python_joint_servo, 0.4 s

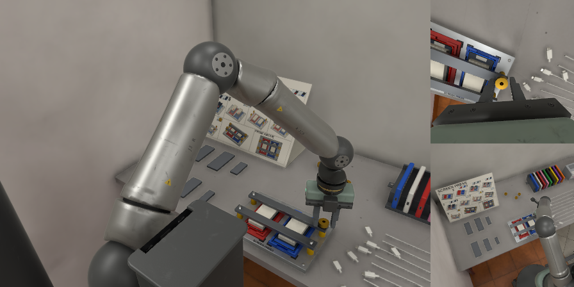R joints 78 46 -39 103 39 45 -75, -112 -496 66, 0 0 -100, -89 -46 0, 33. Torso joints 527. Camera -318 177 757, 54 -64 -55, -79 -62 -5
arm.servo_j([1.369, 0.797, -0.676, 1.803, 0.681, 0.790, -1.304])
arm.gripper.move(0.033)
torso.move(0.527)

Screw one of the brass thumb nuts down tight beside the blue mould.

arm.servo_j([1.530, 0.726, -0.449, 1.803, 0.453, 0.717, -2.046])
